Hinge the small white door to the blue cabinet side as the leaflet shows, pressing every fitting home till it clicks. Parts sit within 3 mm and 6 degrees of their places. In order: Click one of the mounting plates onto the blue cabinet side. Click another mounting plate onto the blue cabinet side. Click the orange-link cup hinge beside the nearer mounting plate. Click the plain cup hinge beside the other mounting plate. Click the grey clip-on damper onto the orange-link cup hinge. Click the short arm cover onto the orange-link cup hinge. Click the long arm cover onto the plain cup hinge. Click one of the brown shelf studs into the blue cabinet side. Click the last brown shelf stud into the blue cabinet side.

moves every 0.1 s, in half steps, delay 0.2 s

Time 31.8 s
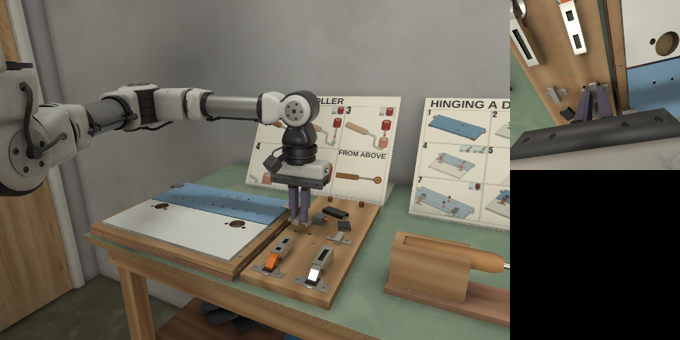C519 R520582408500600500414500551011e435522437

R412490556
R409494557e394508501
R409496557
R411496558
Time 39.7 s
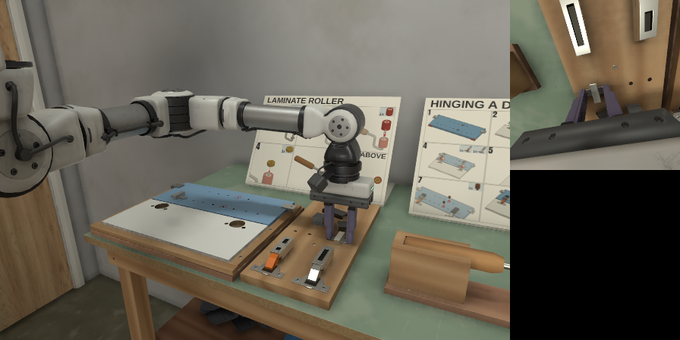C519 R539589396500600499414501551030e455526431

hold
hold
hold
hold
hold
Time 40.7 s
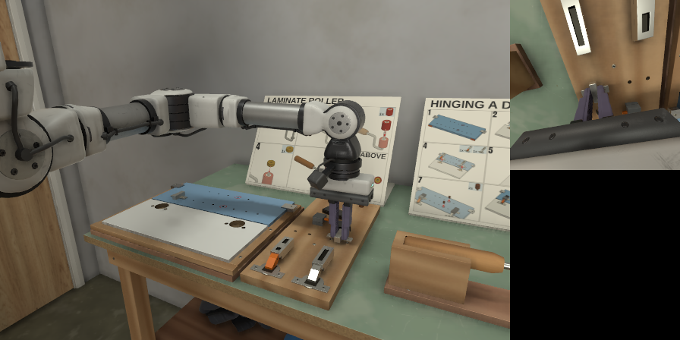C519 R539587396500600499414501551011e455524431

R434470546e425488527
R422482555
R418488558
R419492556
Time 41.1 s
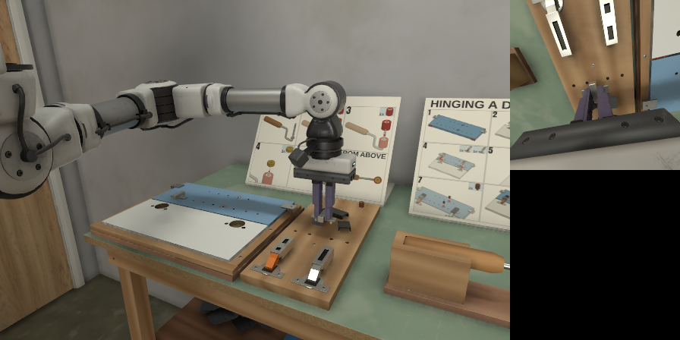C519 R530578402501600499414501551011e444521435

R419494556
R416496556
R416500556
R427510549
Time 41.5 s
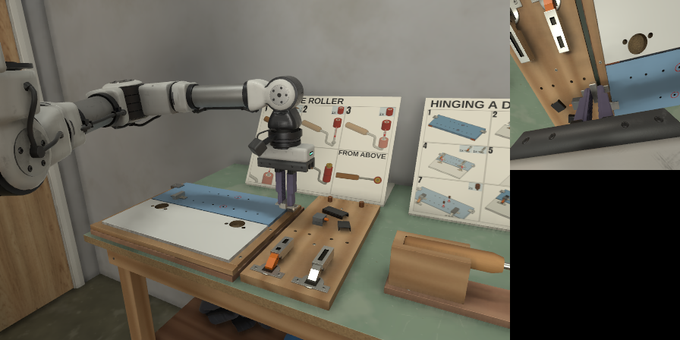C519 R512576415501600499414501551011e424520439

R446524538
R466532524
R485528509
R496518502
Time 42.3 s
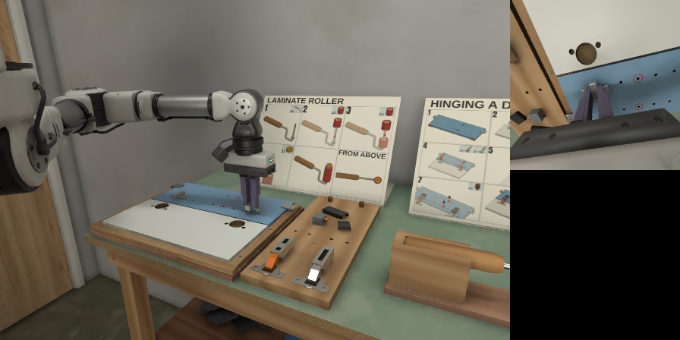C519 R495583427500600499414501551011e405523439

hold
R500502500
R500506500
R500508500
R500510500
R500512500
R500512500
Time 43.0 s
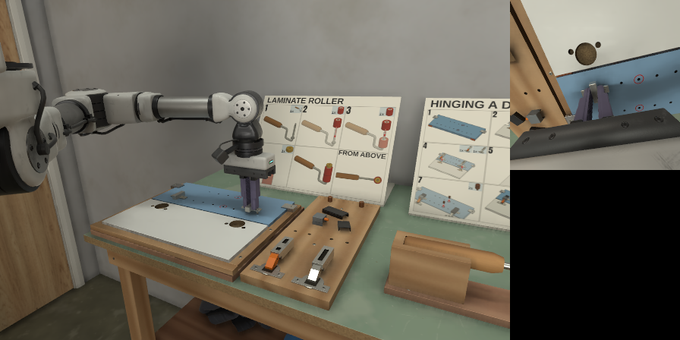C519 R495584427500600499414501551011e405524439

R500512500
R500512500
R500516500
R500522500
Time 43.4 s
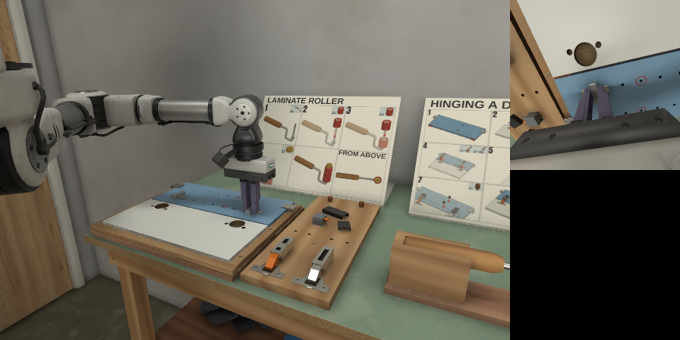C519 R495586427501600499414501551011e405525439

R500526500e502518501
R502500501
R500500500
hold
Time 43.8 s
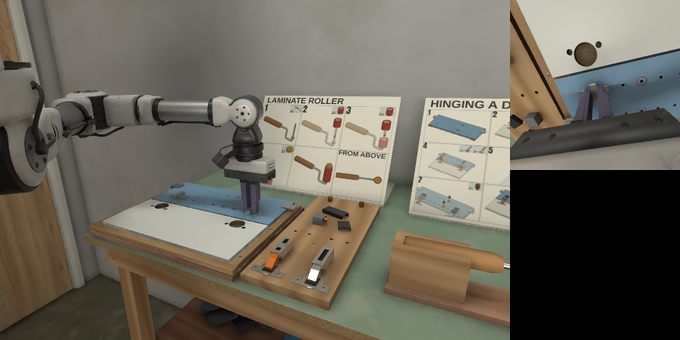C519 R495586427501600499414501551011e405526439

hold
hold
hold
hold
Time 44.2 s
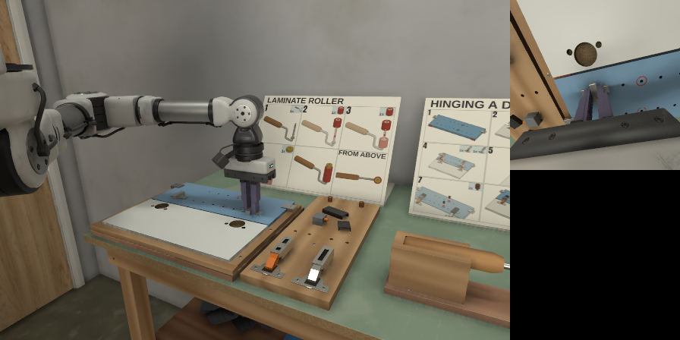C519 R495586427500600499414501551011e405526439

R500498500
hold
hold
R500498500500500500529
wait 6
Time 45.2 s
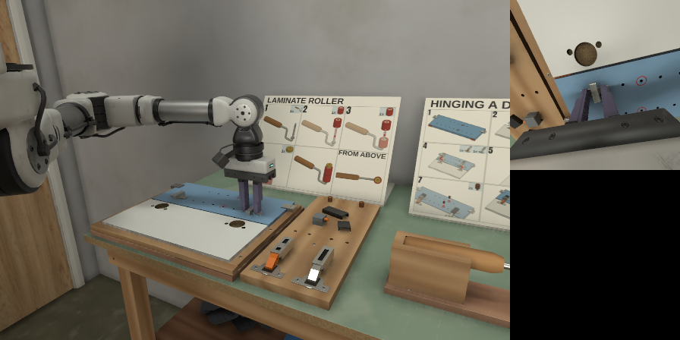C519 R495586427501600499414501551029e405525439

hold
R500492500
R499478497
R504466482
R512464458
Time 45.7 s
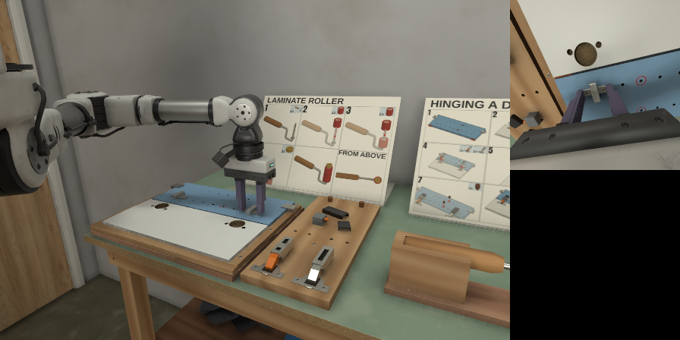C519 R495585427500600499414501551040e405525439

R520472430
R527484411
R529496398
R530500394
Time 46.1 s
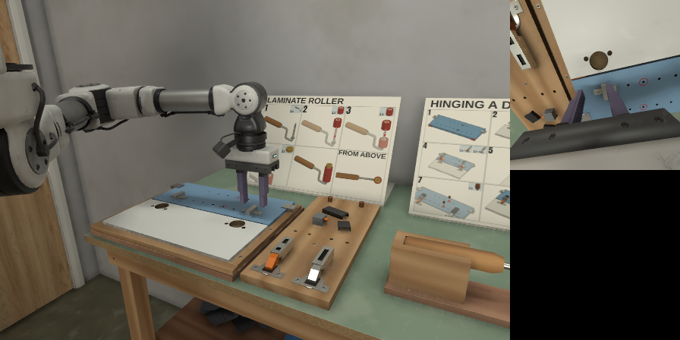C519 R497578418501600499414501551040e409521439

R530504394
R529510396
R524524411
R517542438
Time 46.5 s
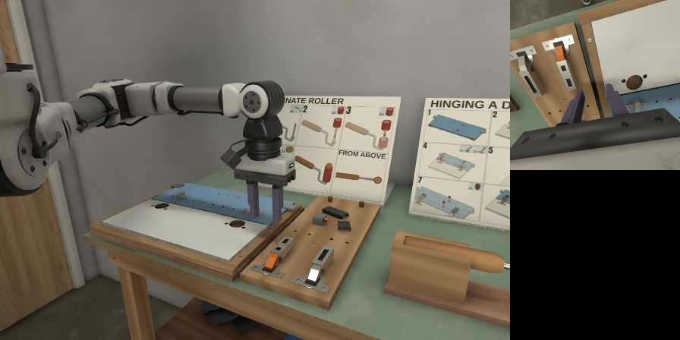C519 R503578396500600499414501551040e423519439

R509548466
R503542488
R499528497
R500512500
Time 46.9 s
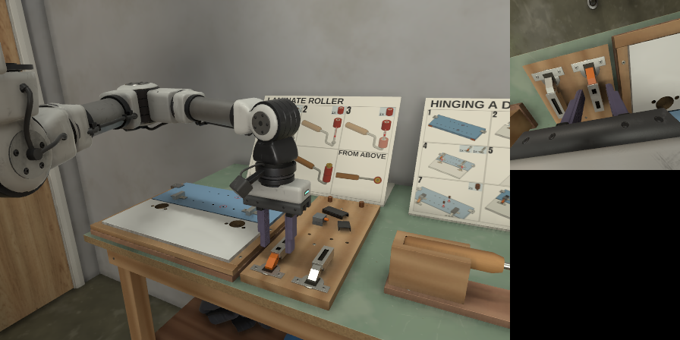C519 R507585381500600499414500551040e435522437

hold
hold
R500500500501500498460
hold
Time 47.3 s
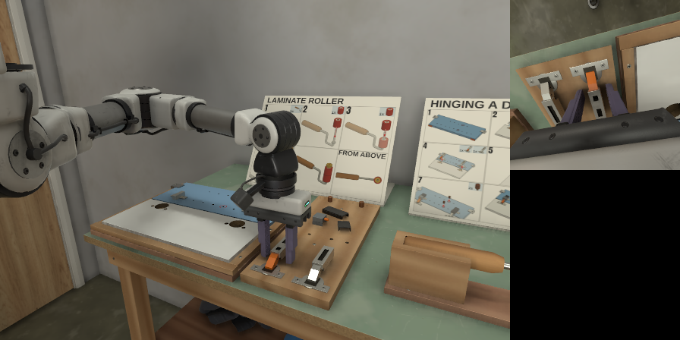C519 R507589381500600499414501551040e436524437

hold
hold
hold
hold
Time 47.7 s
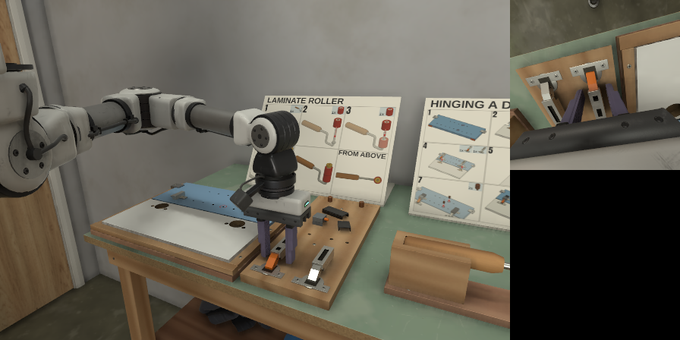C519 R507589381501600499414501551038e436524437

hold
hold
hold
R500494500508500495500
R500488500518500490500
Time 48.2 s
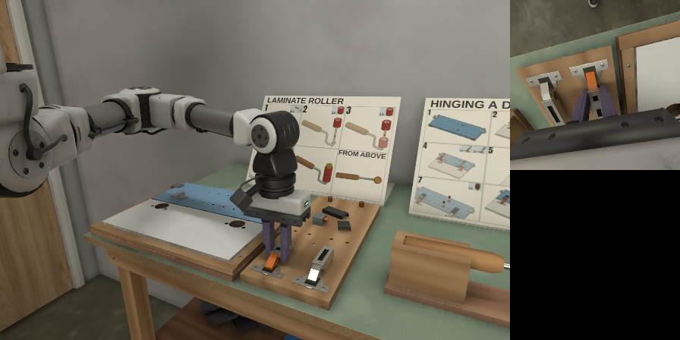C519 R507589381501600499414501551019e436524437

R499482497526500485500
R499478497529500483500
R499476497529500483500
R499472497529500483500
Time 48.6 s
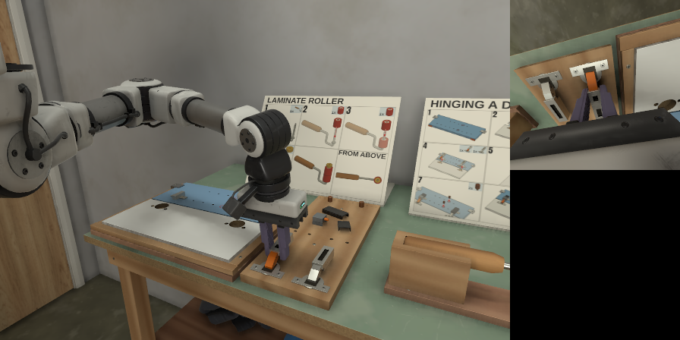C519 R507587381509599514414501551019e437520437

R499470497529500483500
R501466498528500484500
R501466498519500488500e521474489
R496474502508500495500e502488497
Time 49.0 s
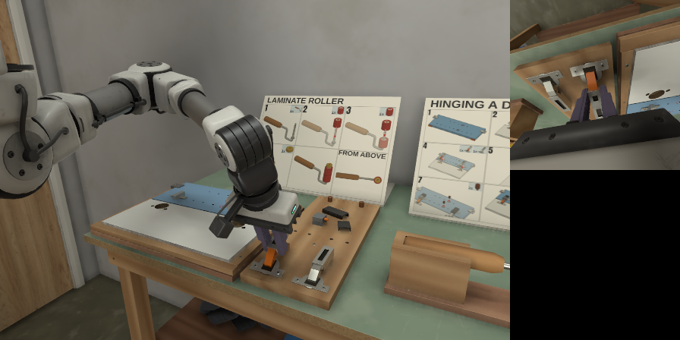C519 R506583380522591535414501551019e444511434

R482484517500500500500
R466490536495500504500
R448496555491500506500
R437496565489500507500
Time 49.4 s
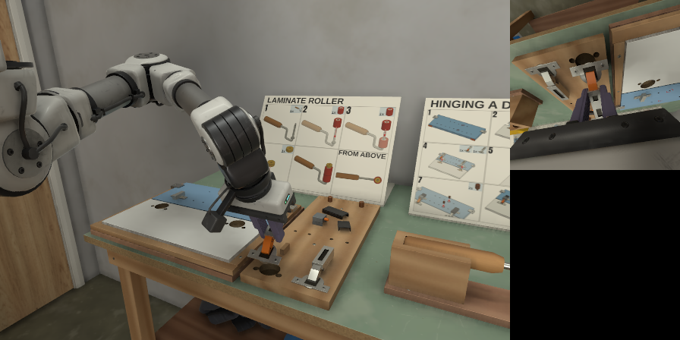C519 R504578382525588540414501551019e444507433

R434496570486498508500e355510514
R433496571488498509500e354514504
R433496571488500509500
R434496570489500507500
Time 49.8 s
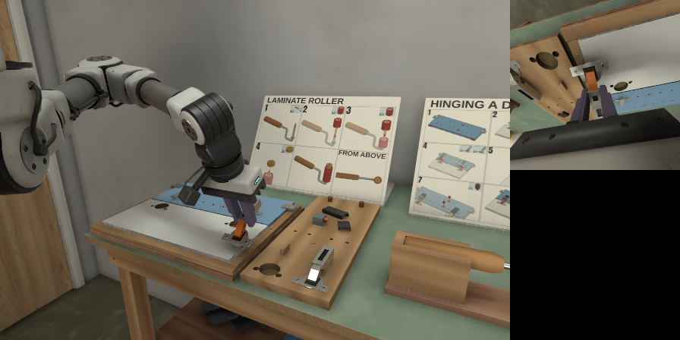C519 R491577396520593532414501551019e417508438

R434496570489500507500
R434496570488500509500
R434496570486500508500
R433496571486500508500
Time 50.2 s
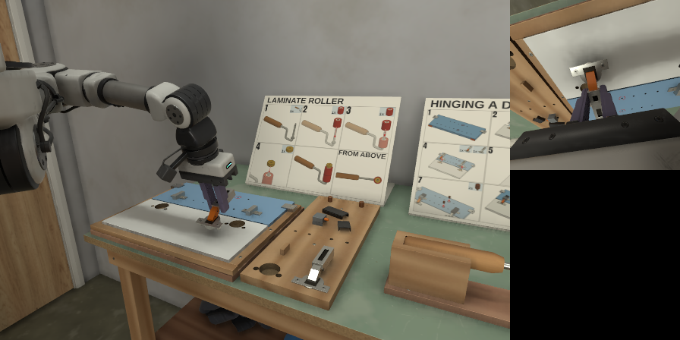C519 R477576412515596523414501551019e388510434

R433496571488500509500
R436496571489500507500e442514464
R434496570489500507500
R434496570488500509500
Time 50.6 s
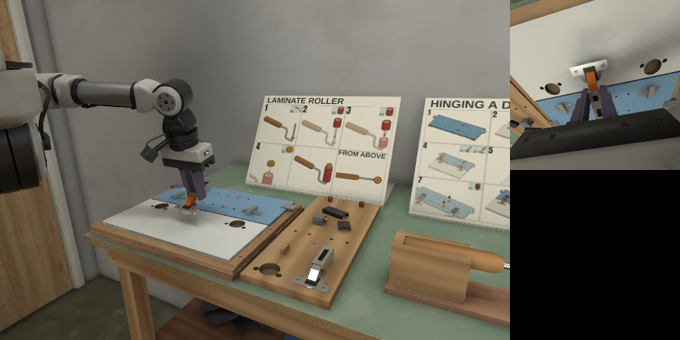C519 R463575427509599513414501551019e369511425

R434498570488500509500
R438506567489500507500
R448520555491500506500
R463532538494500506500
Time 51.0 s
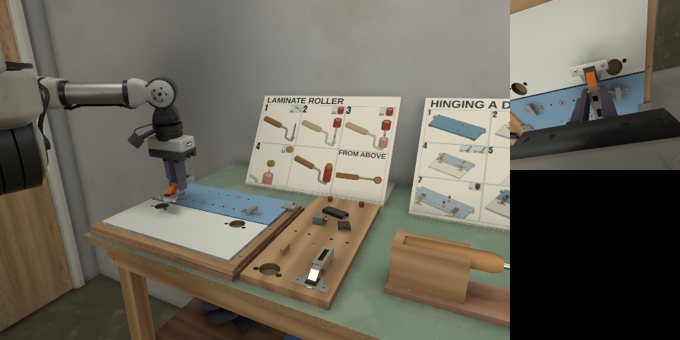C519 R449575443504600504414501551019e359514419

R480532521
R493524507499498502500
R500512500
hold
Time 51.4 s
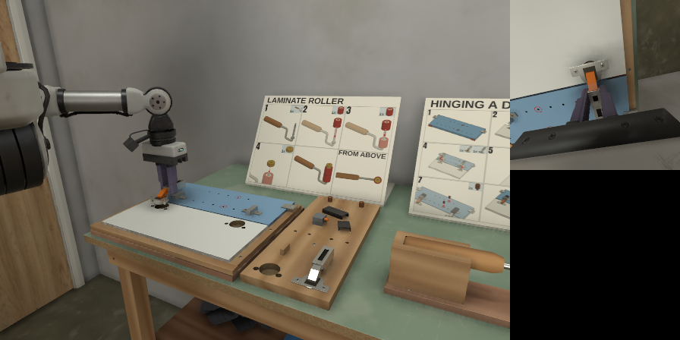C519 R442581450501600500414501551019e357517417

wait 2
R500500500
hold
R500504500501502498500
R501508498
R501512498
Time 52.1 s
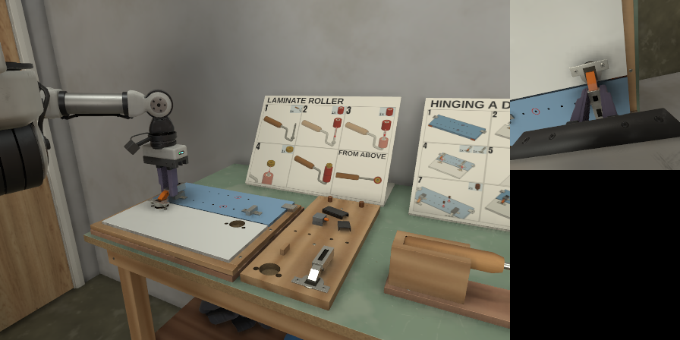C519 R442582450501600500414501551019e357517418

R502512501
R502512501
R500510500
R500510500
